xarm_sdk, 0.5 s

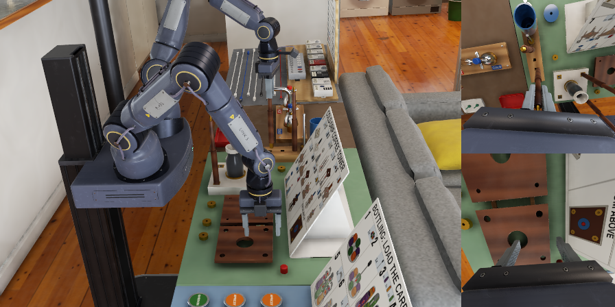R 411 -280 61, 0 0 -100, 100 -1 0, 75. L 435 243 259, 0 0 -100, -24 -97 0, 12. Base. Camera 474 -1479 933, -10 88 -46, 99 7 -7
right.set_servo_cartesian([410.7, -279.6, 60.6, 179.9, 0.1, 89.7])
right.set_gripper_position(577)
left.set_servo_cartesian([435.4, 242.7, 259.5, 180.0, 0.1, -13.7])
left.set_gripper_position(94)
base.move(0.0, 0.0, 0.0)

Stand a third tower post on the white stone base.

right.set_servo_cartesian([410.8, -279.5, 60.6, 179.9, 0.1, 89.7])
left.set_servo_cartesian([321.4, 200.1, 267.3, 179.7, 0.0, -61.3])
left.set_gripper_position(0)
base.move(0.0, 0.2, 0.0)
